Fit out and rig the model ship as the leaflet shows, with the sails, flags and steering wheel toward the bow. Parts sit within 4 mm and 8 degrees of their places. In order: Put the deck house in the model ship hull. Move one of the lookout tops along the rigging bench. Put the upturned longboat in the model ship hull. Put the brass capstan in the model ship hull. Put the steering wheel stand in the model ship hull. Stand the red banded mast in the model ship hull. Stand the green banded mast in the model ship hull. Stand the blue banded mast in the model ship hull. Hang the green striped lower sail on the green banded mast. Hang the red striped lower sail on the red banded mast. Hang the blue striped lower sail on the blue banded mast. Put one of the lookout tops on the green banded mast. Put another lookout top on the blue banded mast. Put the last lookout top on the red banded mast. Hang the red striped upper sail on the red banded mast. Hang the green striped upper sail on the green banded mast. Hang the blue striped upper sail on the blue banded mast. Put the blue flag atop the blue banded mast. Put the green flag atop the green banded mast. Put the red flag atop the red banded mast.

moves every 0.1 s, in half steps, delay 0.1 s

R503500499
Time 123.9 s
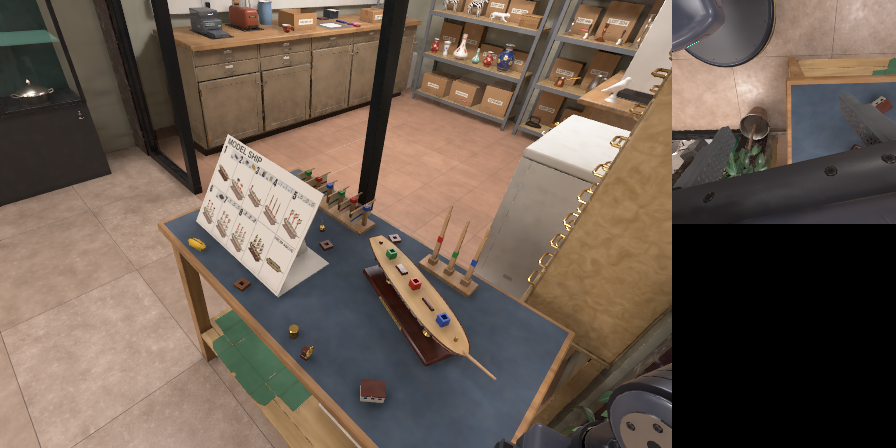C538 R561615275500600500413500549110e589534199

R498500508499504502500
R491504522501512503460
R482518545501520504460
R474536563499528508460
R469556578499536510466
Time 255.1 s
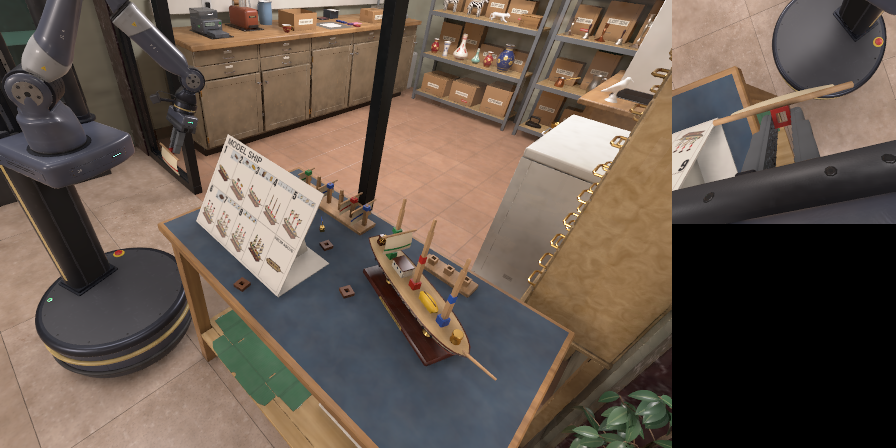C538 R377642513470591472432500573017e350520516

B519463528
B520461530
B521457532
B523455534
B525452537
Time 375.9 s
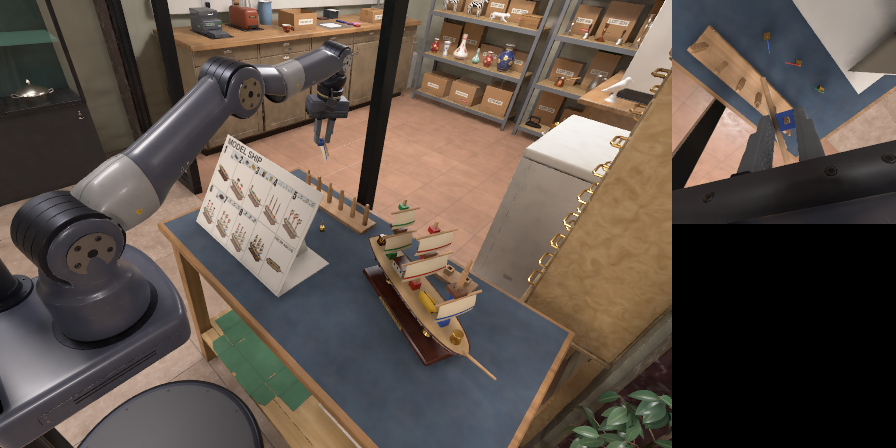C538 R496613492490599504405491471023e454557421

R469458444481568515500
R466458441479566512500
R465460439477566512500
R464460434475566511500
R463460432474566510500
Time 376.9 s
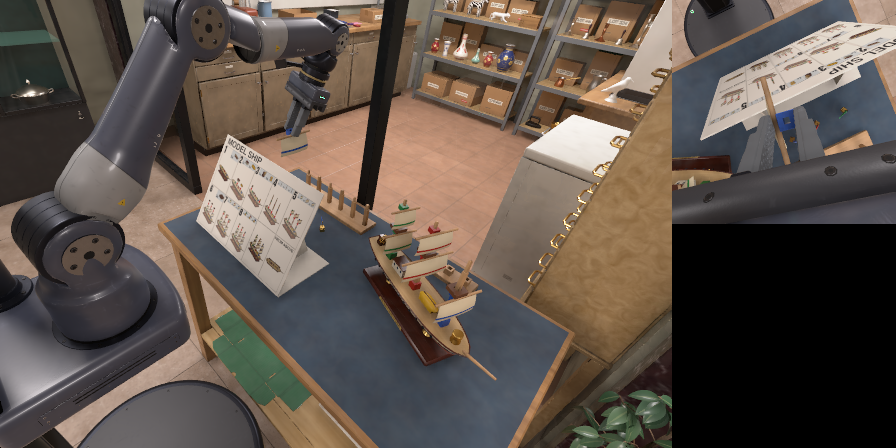C538 R476593458465593488445490583023e446528402

R482498469487524502500
R492500485
R496498492
R499500497500500500500
hold
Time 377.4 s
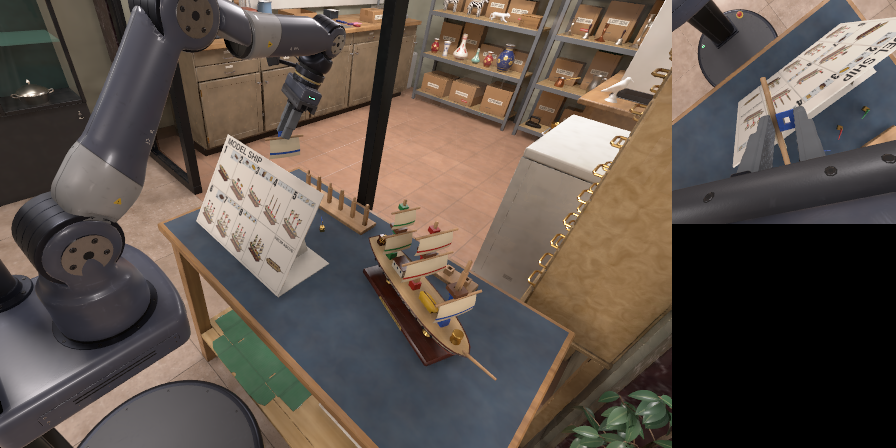C538 R473593453462591486459497591023e443523397

hold
B500496500
B500489500
B500480500
B499471499
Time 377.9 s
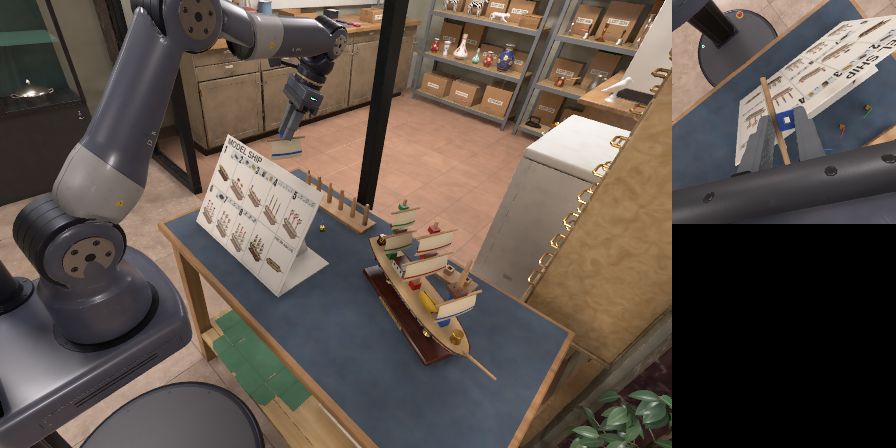C538 R475593451462591486459497591023e445523396

B499464499
B499457499
B499451500
R501498496 B499445499
B499440499
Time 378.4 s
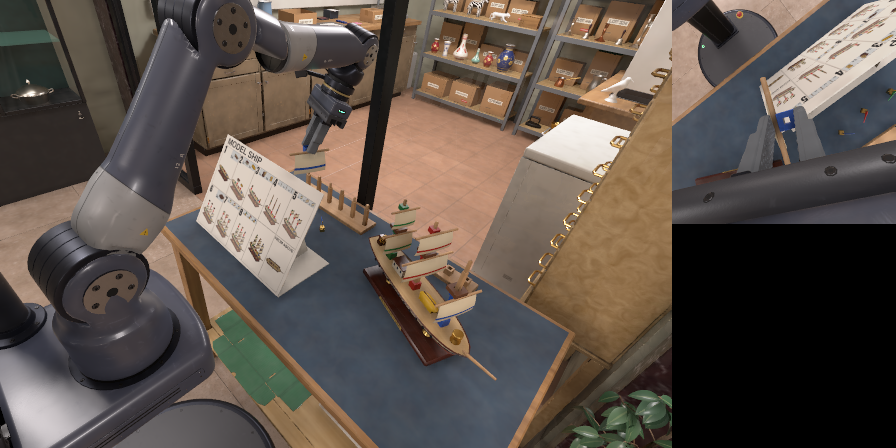C538 R491593435462591486459497591023e460523381

B499436499
B499434499
B499431499
B499430499
B498430499
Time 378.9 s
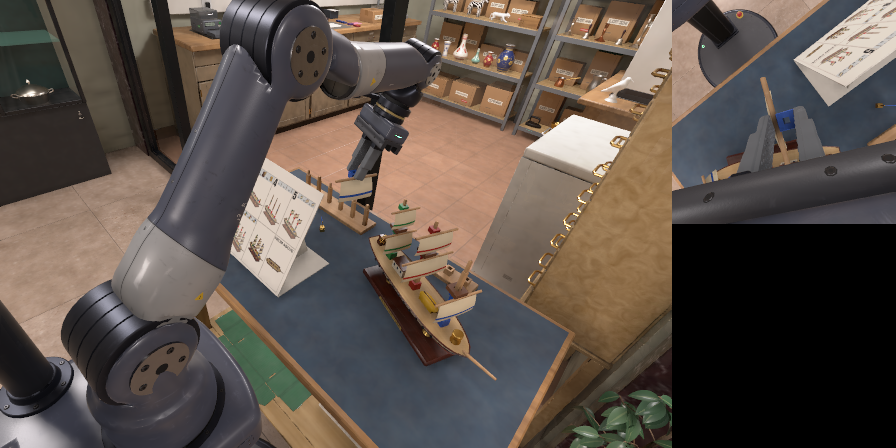C538 R518593409462591486459497591023e485523356

B498430498
B499432498
B499434499
B499438499
B499443499
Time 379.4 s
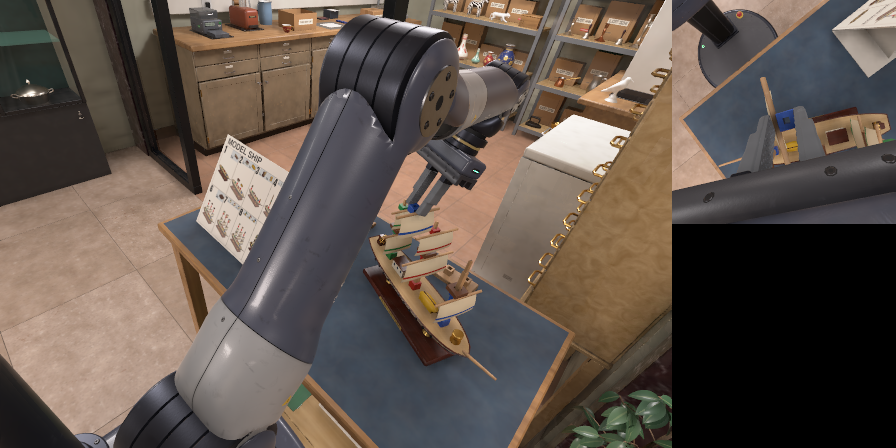C538 R545593382462591486460497591023e512523329

B499447499
B499454500
B499462499
B499468499
B500475500
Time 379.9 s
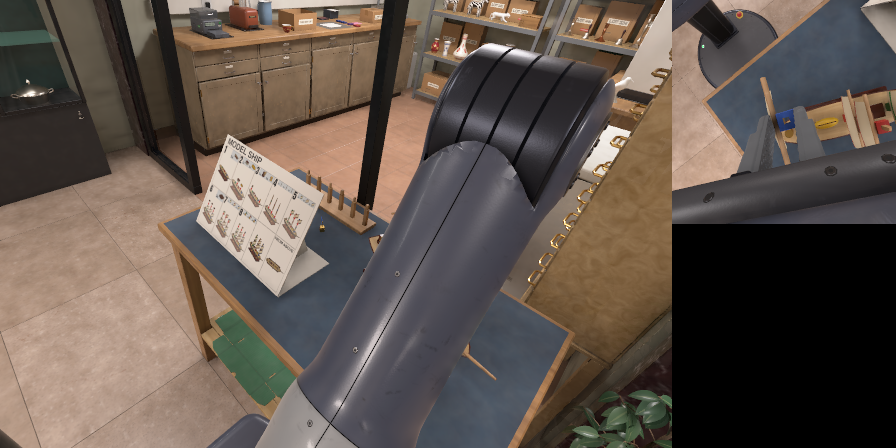C538 R563593363462591487460497592023e531523310

B500484500
B500493500
hold
hold
hold
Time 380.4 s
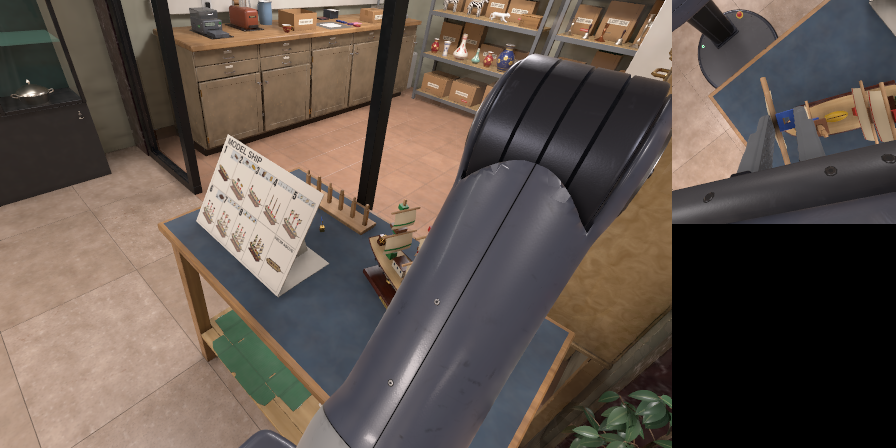C538 R566593359462591486460497592023e536523304

hold
R508502509
R518510523
R530526537
R536540545
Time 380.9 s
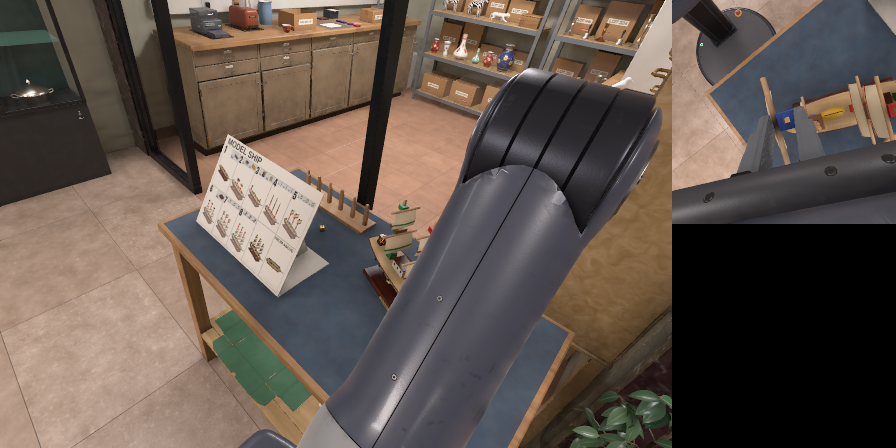C538 R569595363462591486460497592023e538526307

R537550548
R535550543
R526540531
R514528517
R505514506
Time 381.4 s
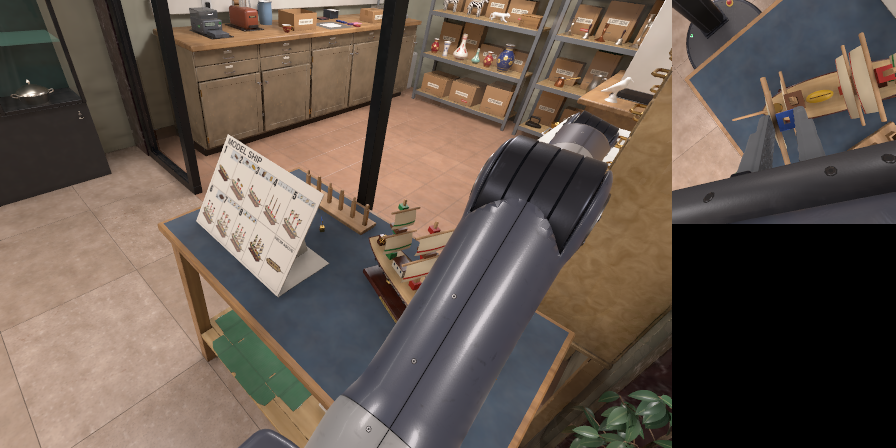C538 R578606374462591486460497592023e547542318

hold
R501498498
hold
R499500497
R493500496
R485500493
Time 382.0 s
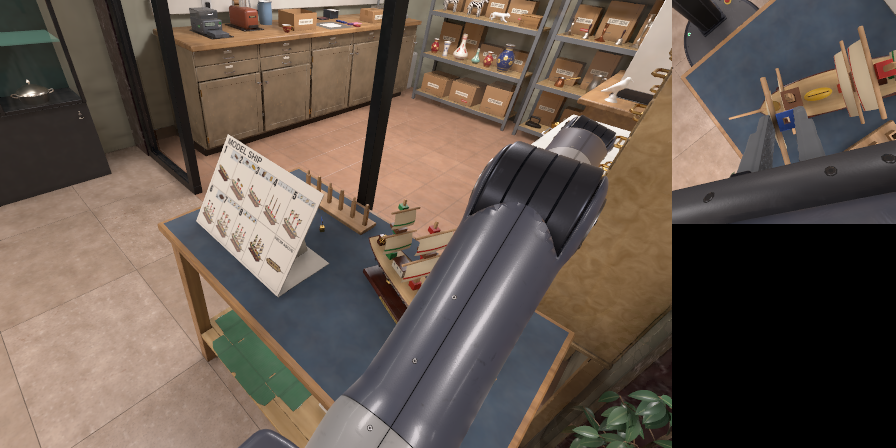C538 R578608375462591486460497592023e548544319

R481500494502502501500
R483502495
R483502495502502501500
R485502495
R487506496
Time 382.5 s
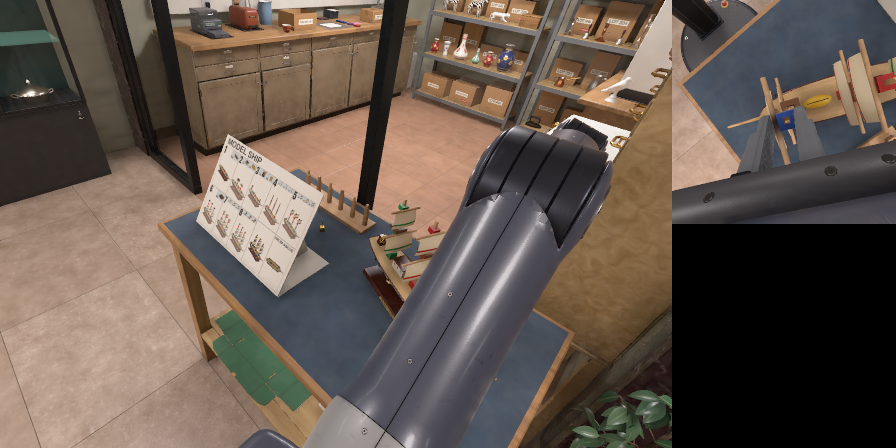C538 R574609374461591488461495592023e545540317

R491510495
R497510497
R499510497
R499514497
R499518497503500499500
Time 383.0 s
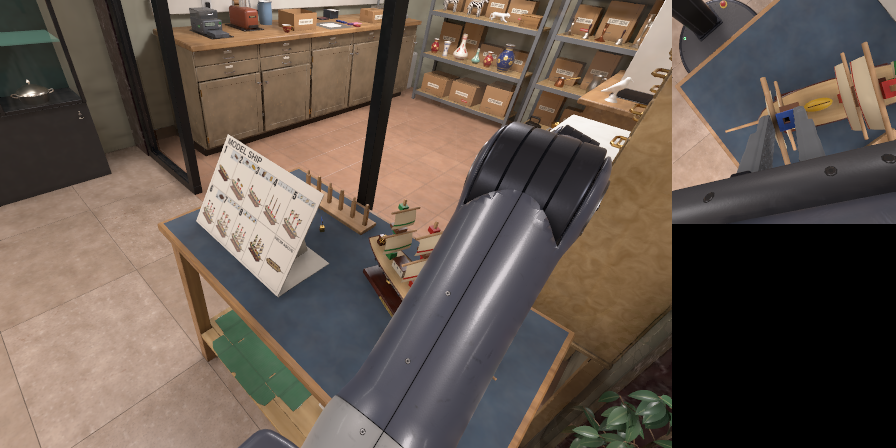C538 R572612374461591488461496592023e544539317

R501524498
R501530498
R499528497
R497520497
R497510497500500500500
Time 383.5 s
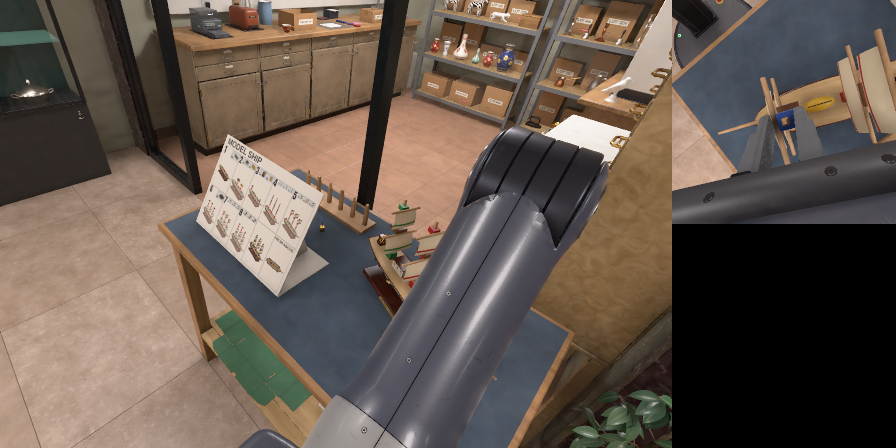C538 R572619374462592489461495592023e545540318

R499504497
hold
hold
R499504497500500500517
hold
hold
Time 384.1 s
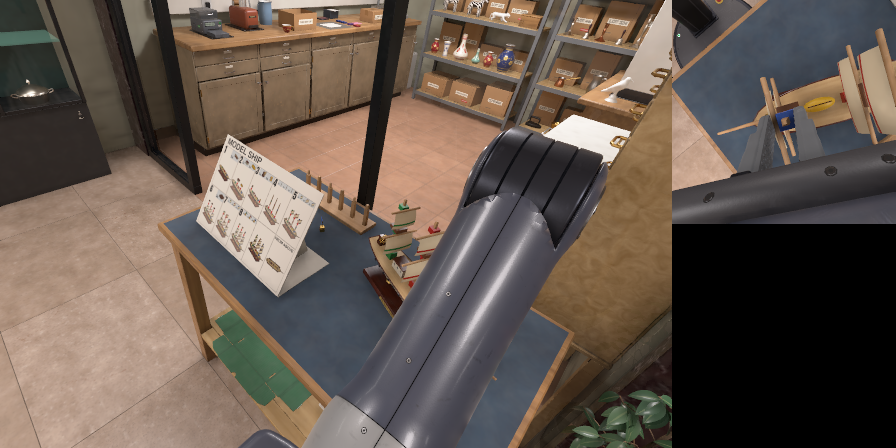C538 R572619374462592489461495592026e545541318

hold
R499494497
R501478498
R501458498
R501436498
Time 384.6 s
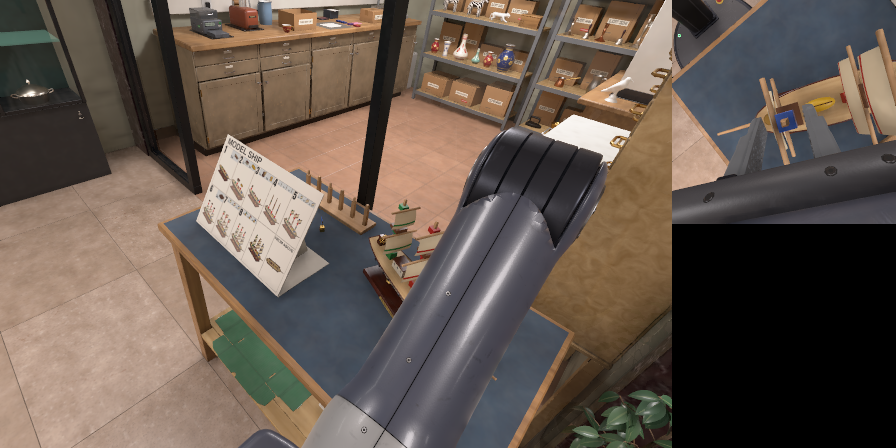C538 R572618374462592489461495592040e545540318

R501424498500500500497
R501432498
R499452497
R499476497
hold
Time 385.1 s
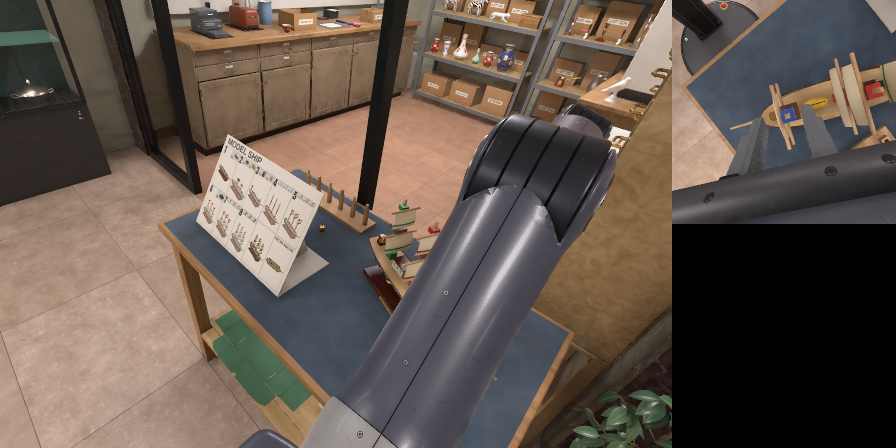C538 R572602374462592489461495592037e543537316

hold
hold
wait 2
B499502499
B498504498
R499498497 B496507496
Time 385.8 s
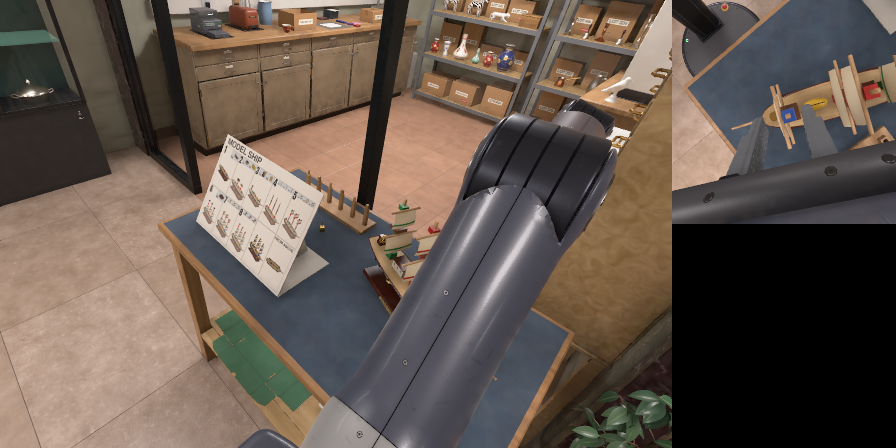C538 R572601374461592489462495592037e543537316

B494511494
B493514492
B492517491
B490519489
B488522487
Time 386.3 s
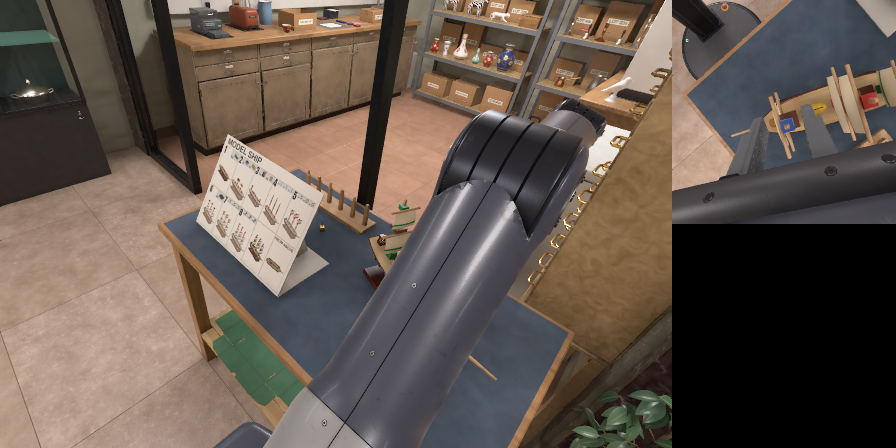C538 R568601374461592490464495593037e538537316

B487525485
B485529484
B484531483
B482534481
B482536479
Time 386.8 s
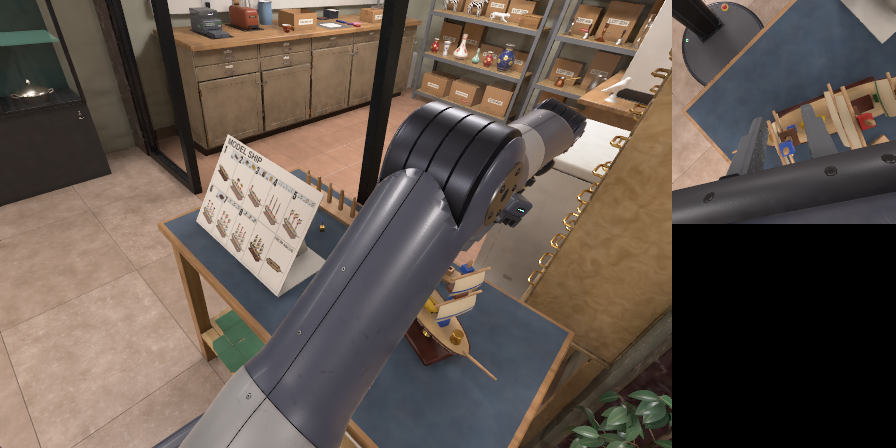C538 R559601374461592492470495595037e526537318

B480539477
B479541476
B478544476
B477547474
B476548473
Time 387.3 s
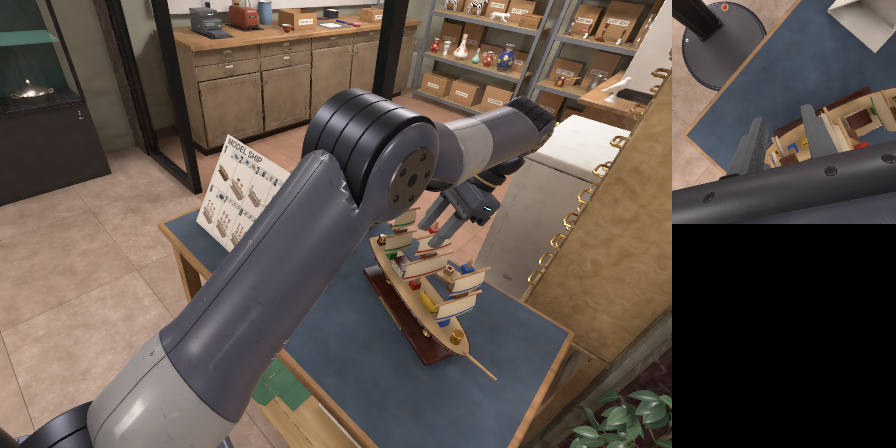C538 R546601375460592496478495598037e509537323

B474551471
B473553470
B473555469
B472557468
B471558467
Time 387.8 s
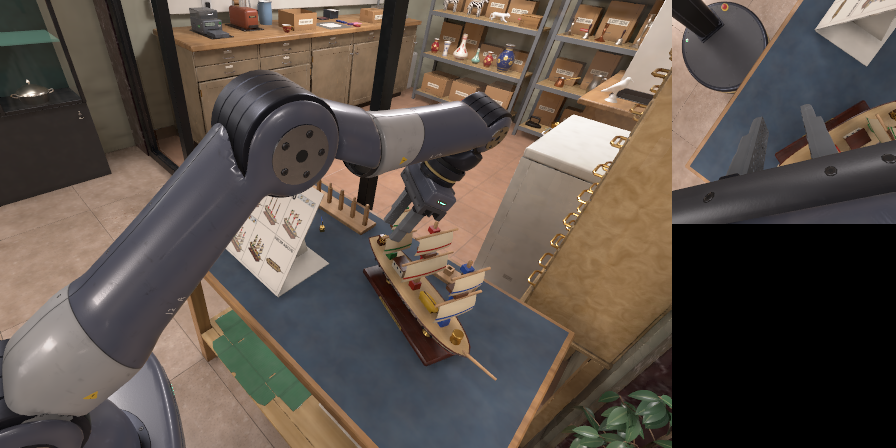C538 R530601379460592501490495599037e487537331

B470559466
B470561465
B469562465
B469564465
B468566463
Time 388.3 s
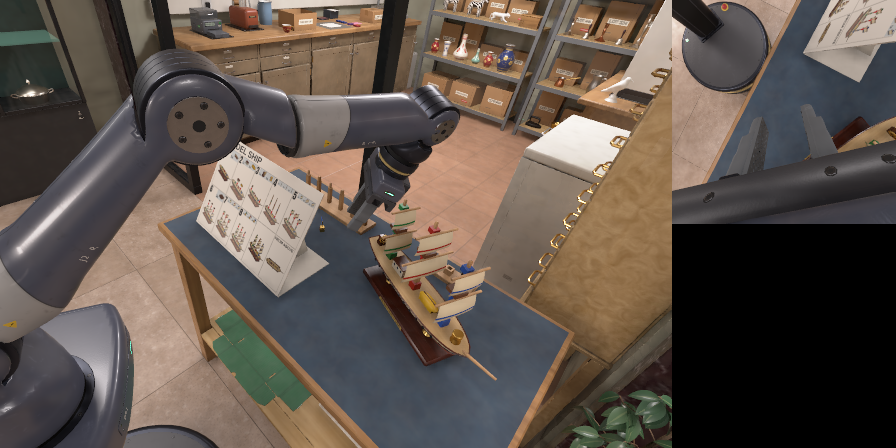C538 R512601385460592506503495600037e463537342

B468566463
B467566463
B467567462
B467568461
B467568462
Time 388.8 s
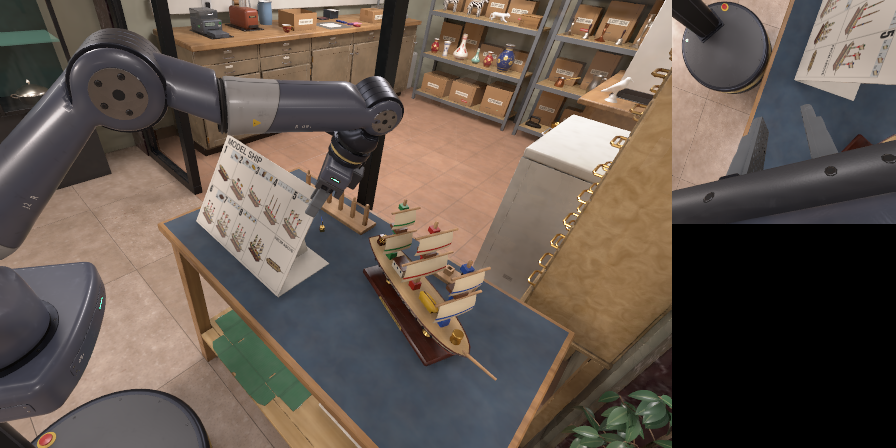C538 R492601395462592511517495598037e439537359

B466568462
B466569461
B466569461
B466569461
B467568462
